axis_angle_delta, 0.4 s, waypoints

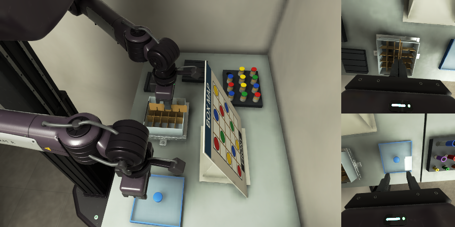R 276 -228 142, -1 0 -100, -1 -100 0, 46. L 300 52 104, -1 0 -100, -2 -100 0, 0. Base. Camera 392 -420 708, -11 58 -80, 99 11 -5

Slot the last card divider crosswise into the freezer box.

right position: 0.0 0.1 0.0; rotation: -0.39 -0.45 0.80 0.6
left position: -1.2 -3.4 0.0; rotation: -0.07 -0.47 -0.88 0.8
base: -0.1 0.1 0.0
